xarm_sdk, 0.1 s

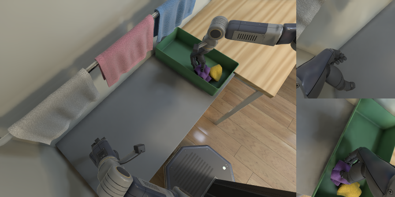R 449 -344 66, -53 14 -83, 83 -10 -55, 14, tips 16 32 124, 21 61 126, 4 62 125, -12 56 122, -28 57 109. L 471 236 124, 0 0 -100, -100 9 0, 74, tips 15 -3 124, 21 -91 125, 4 -92 125, -13 -92 122, -28 -93 108. Camera 315 171 775, 28 -28 -92, -74 -67 -3
right.set_servo_cartesian([448.7, -343.9, 65.9, -146.7, -3.6, 80.9])
right.set_gripper_position(123)
right.move_thumb(15.8, 32.3, 124.3)
right.move_index(21.1, 60.9, 125.5)
right.move_middle(3.7, 61.6, 125.0)
right.move_ring(-12.5, 56.0, 121.8)
right.move_little(-28.1, 57.0, 109.2)
left.set_servo_cartesian([470.6, 236.3, 124.4, -179.8, 0.3, -95.3])
left.set_gripper_position(653)
left.move_thumb(14.9, -2.6, 124.3)
left.move_index(21.2, -91.2, 125.1)
left.move_middle(4.2, -91.5, 125.0)
left.move_ring(-12.8, -91.7, 121.9)
left.move_little(-28.1, -93.2, 107.8)

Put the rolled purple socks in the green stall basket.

right.set_servo_cartesian([460.9, -345.0, 59.9, -147.2, -3.4, 80.9])
right.set_gripper_position(89)
right.move_thumb(15.3, 35.1, 124.0)
right.move_index(21.1, 58.8, 124.8)
right.move_middle(3.7, 60.9, 124.8)
right.move_ring(-12.1, 55.6, 121.5)
right.move_little(-28.0, 57.4, 109.2)
left.set_servo_cartesian([470.5, 236.4, 124.4, -179.8, 0.2, -95.3])
left.set_gripper_position(656)
left.move_thumb(15.0, -3.3, 124.3)
left.move_index(21.2, -91.7, 125.1)
left.move_middle(4.3, -91.7, 125.0)
left.move_ring(-12.0, -91.9, 121.9)
left.move_little(-28.1, -93.4, 107.8)
